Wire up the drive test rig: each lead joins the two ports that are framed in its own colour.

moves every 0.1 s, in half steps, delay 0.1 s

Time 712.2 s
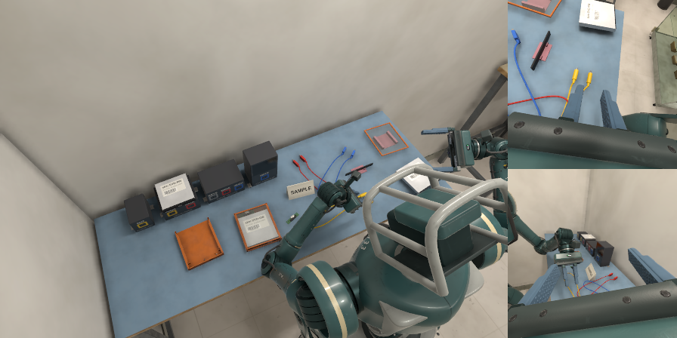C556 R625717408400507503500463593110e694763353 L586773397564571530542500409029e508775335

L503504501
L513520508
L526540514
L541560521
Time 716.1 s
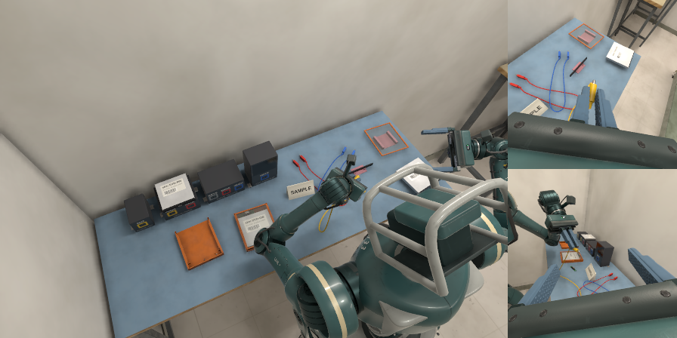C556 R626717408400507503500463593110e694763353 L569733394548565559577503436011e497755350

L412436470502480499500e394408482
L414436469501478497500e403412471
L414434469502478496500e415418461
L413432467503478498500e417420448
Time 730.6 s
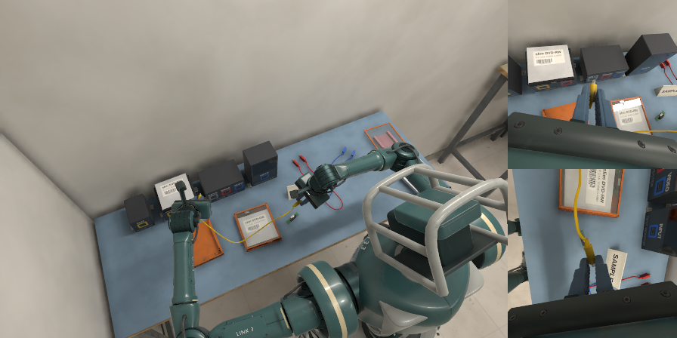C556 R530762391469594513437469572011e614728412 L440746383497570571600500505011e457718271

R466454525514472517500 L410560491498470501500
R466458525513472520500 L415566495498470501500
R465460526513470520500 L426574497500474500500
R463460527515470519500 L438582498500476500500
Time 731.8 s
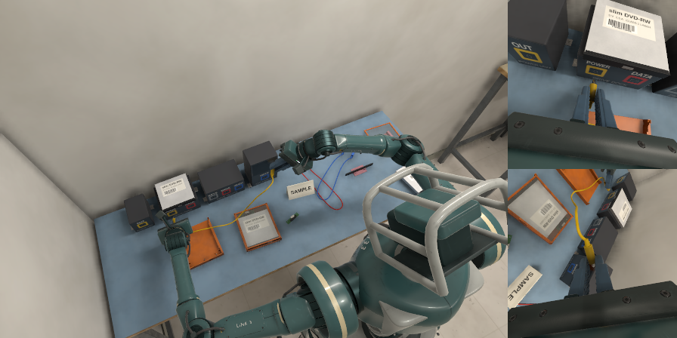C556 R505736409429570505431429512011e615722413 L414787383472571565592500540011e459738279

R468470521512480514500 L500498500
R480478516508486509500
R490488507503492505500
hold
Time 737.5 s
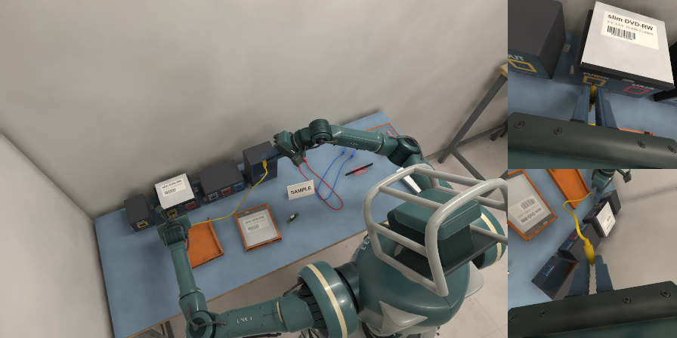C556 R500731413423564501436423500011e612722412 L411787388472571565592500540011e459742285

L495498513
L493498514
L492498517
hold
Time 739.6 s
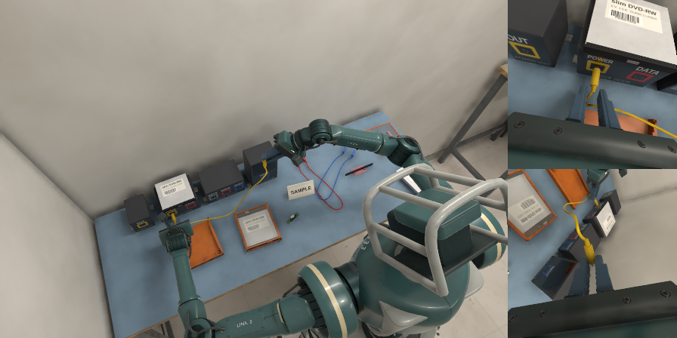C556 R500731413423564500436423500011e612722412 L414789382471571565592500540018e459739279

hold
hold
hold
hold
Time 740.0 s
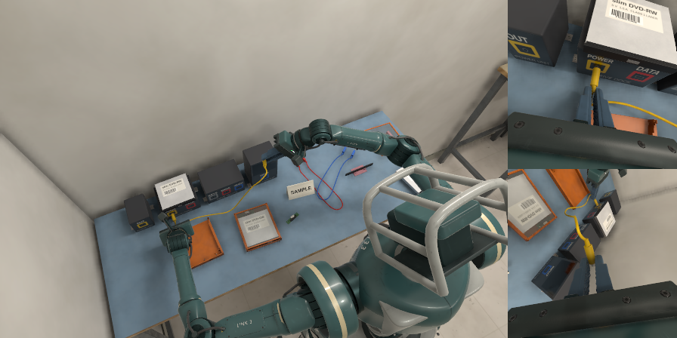C556 R500731413423564500436423500011e612722412 L414789382471570565591500541005e459739279

hold
L496500505
L493500512
L491498518500500500500
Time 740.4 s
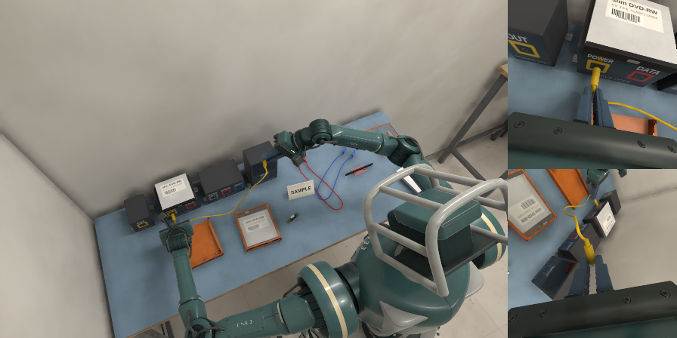C556 R500731412423564501436423500011e612722412 L414790382471571564591500541005e459739280

L488498525
L487496531
L485494534
L483494536
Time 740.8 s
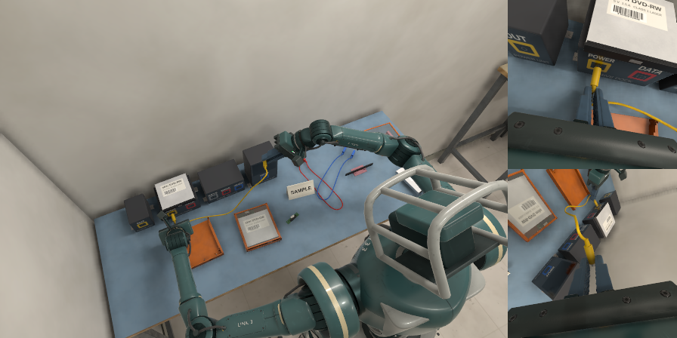C556 R500731412423564501436423499011e612722412 L413790382472574562591500541005e459740282

L482494538
hold
hold
L486492533
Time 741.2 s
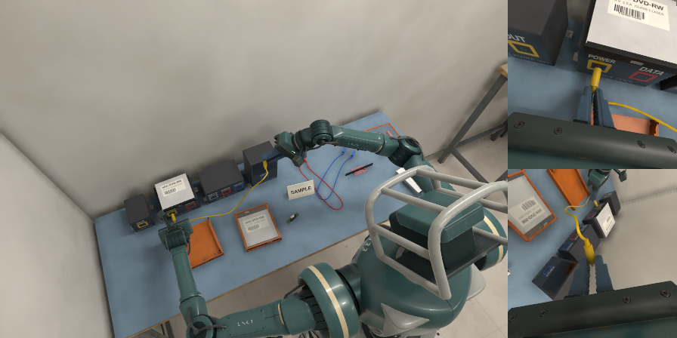C556 R500731412423564501436423500011e612722412 L413790383473574561591500541006e459741282

L491492526
L492492517
L497492509
L500492507
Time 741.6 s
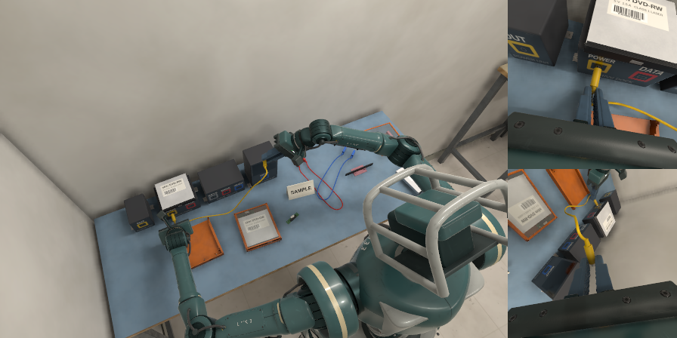C556 R500731413423564501436423500011e613722412 L413790383472572563591500541006e459740281

L500494507
hold
hold
L499494506
L501492504
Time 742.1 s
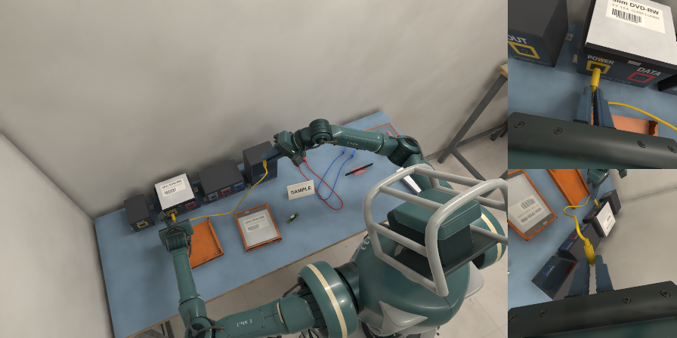C556 R500731413423564501436423500011e613722412 L413790383471571564591500541006e459739280

L498492508
L495494513
L492494517
L490494521
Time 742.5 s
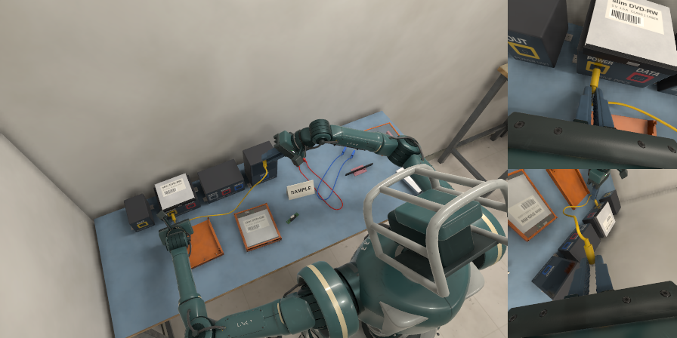C556 R500731412423564501436423500011e612722412 L413789383472572563591500541006e459740281

L490494521
hold
hold
hold
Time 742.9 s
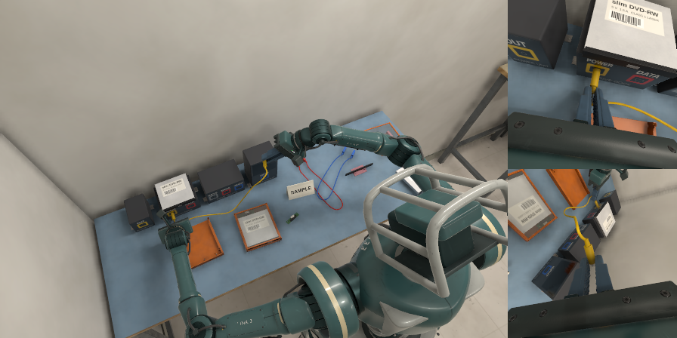C556 R500731412423564501436423500011e612722412 L413789384472572563591500540006e459740282

L495496511
L497496507
L499496503
L502496499
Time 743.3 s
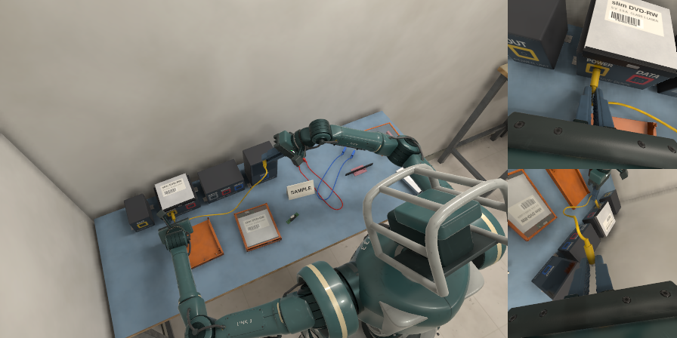C556 R500731413423564501436423500011e613722412 L413789384471571564591500541006e459740281

hold
hold
hold
L502498499500500500515
hold
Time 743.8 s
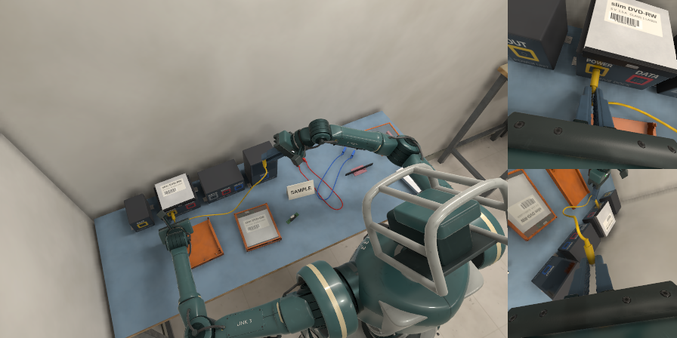C556 R500731413423564500436423500011e612722412 L413789384471571564591500541007e459739280

hold
hold
R489500495500498500500 L501488494502500499500
R471498486500492500500 L504466488
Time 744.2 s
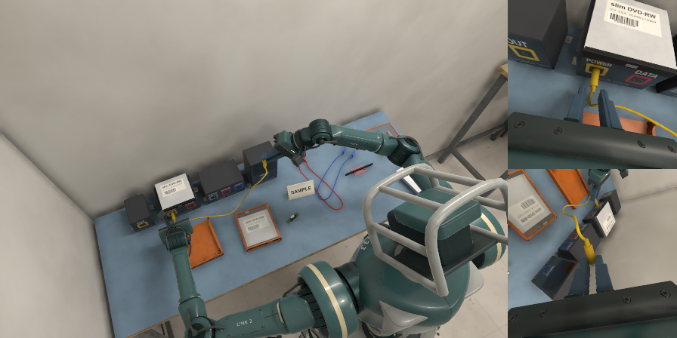C556 R500731413423564500436423500011e612722412 L413789383471571564591500541021e459739279

R458498480500490500500 L507438478502502496500
R455498480500490500500 L515418468505504489500
R466498485500494500500 L523406463509506484500
L534404465509508482500
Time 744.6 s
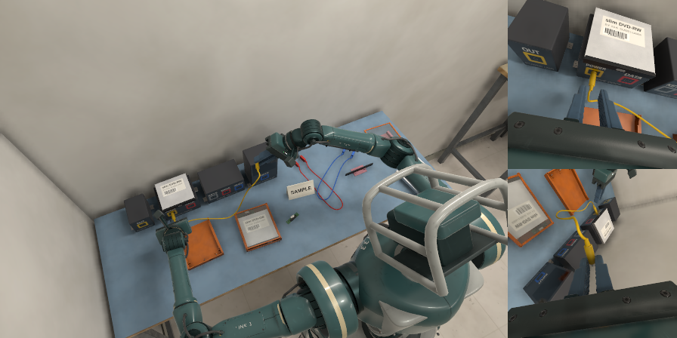C556 R491731409424564495436424496011e604720409 L416775378476570567592495539021e457724271

L550406474510510479508
R501500502 L568414486512510478500e515392473
L581424498512510478500e519422475
L591432506512510478500e517452479
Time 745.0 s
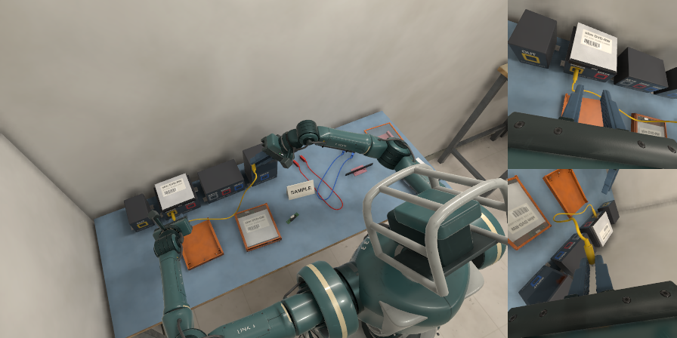C556 R490731409424564495436423496011e603720409 L428756374490567573592478532029e460701265

L594440511510510479500
L598440513510508479500
L598440513510508479500
L595440513511510481500
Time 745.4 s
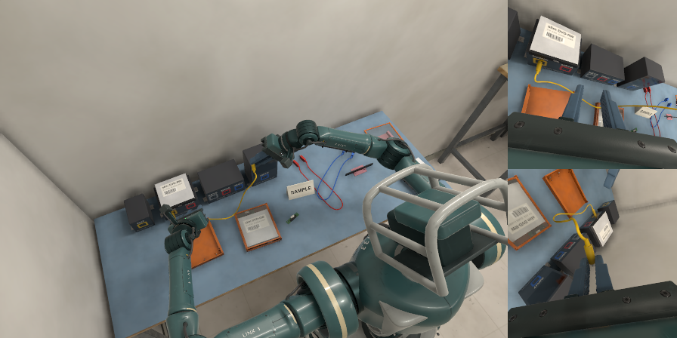C556 R490731408424564495436423495011e603720409 L447744376504562578590463525029e463694261

L595438513513510479500
L595438513512510478500
R500500500500498500500 L595438513510508479500
L595440513511508481500
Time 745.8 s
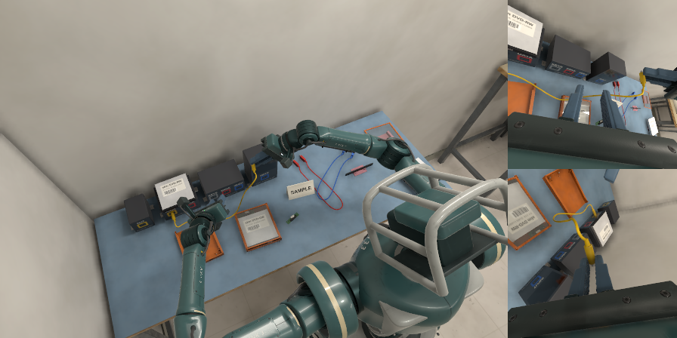C556 R490731408424564495436423495011e603720409 L467731378518554582584448515029e465692259

L588446523511508481500
L570456542509508482500
L541476554505506487500
L514492556504504492500
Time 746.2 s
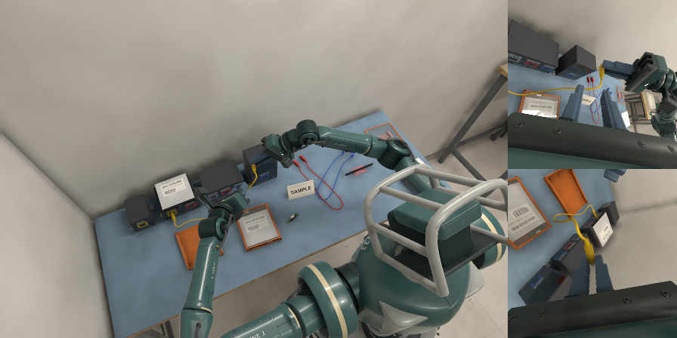C556 R490731408424564495436423495011e603720409 L484721385529545584578437507029e462694265

L499500542
hold
hold
L500500500
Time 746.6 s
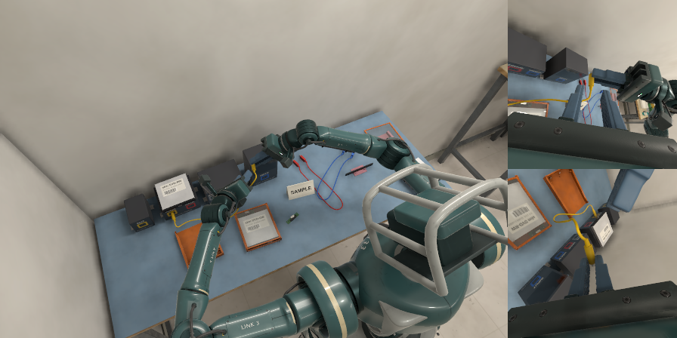C556 R490731409424564494436423495011e603720409 L485721392531544584576436505029e460694271

hold
hold
L507510514497496499500
L516522528494490499500
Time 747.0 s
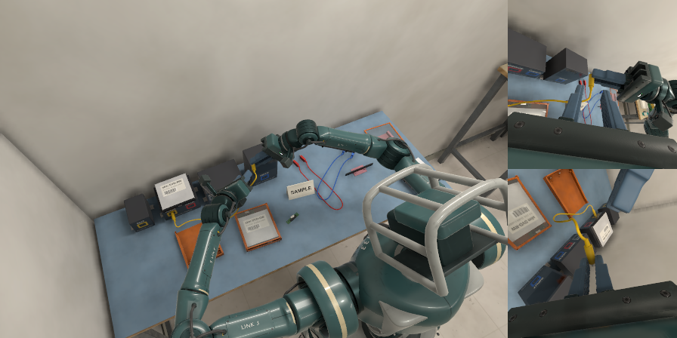C556 R490731408424564494436423495011e603720409 L485721392531544584576436505029e460692272

L525530536490488500500
L524530539490488500500
L521528534
L513522527
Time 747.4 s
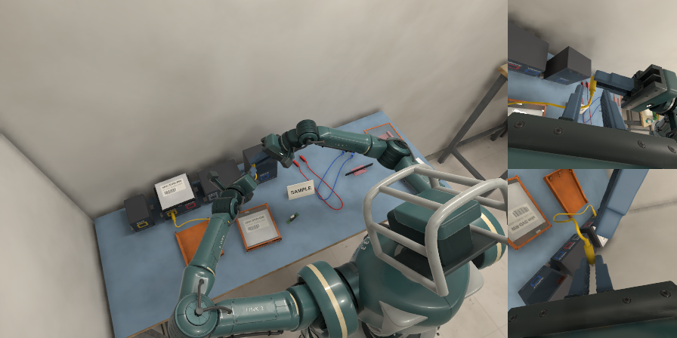C556 R490731408424564495436423495011e603720409 L490727400525549584575436515029e464675285

R500500500 L508516523
L507512522
L506510513
hold
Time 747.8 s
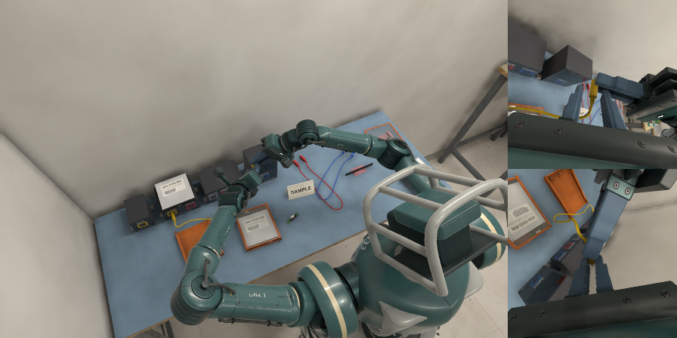C556 R490731409424564495436423495011e603720409 L492730405525549584575436515029e465673291

hold
hold
L500500500500500500472
hold
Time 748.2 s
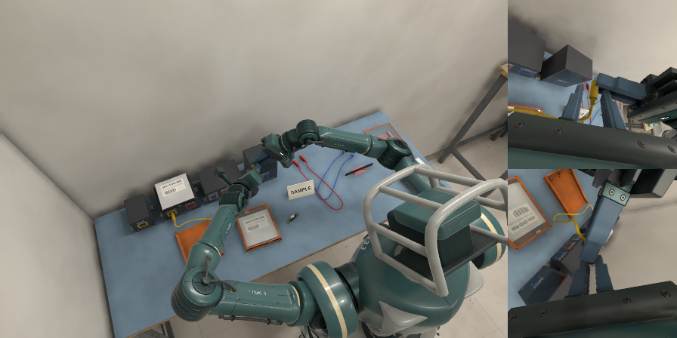C556 R490731409424564494436423495011e603720409 L492731405525549584575436515027e465673291

hold
hold
hold
hold
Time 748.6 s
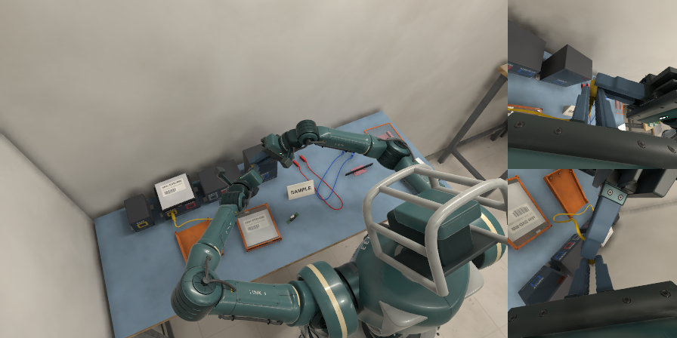C556 R490731409424564495436423495011e603720409 L492730405525549584575436515011e465673291

hold
hold
R500498500500500500515
hold
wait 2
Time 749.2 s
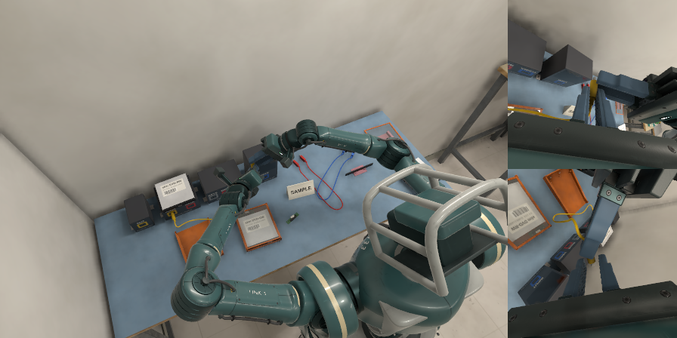C556 R490731409424564495436424495026e603720409 L492731405525549584575436515011e465674291

R513492501 L488500496499500503500
R530476501499502498500 L468506488499498506500
R550452502499504496500 L439512478498496508500
R563432504498506489500 L414516469497496514500
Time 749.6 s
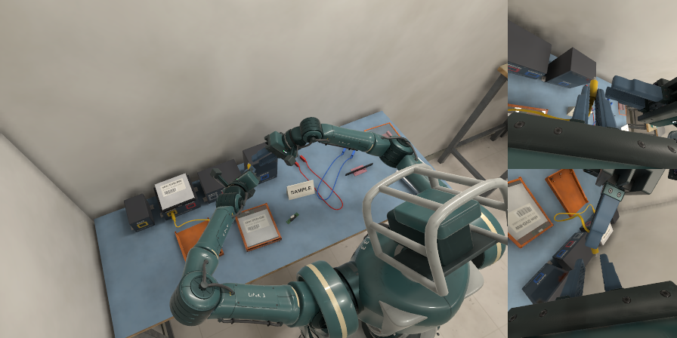C556 R496726409424565496435424496026e607718411 L485732402522550584577439517011e463677287

R554438505497506488500 L421514472496496512500
R528464503 L456508484e490532475
L491504497499498503500e493520490
R515508512499502496497 L481504496501498504500
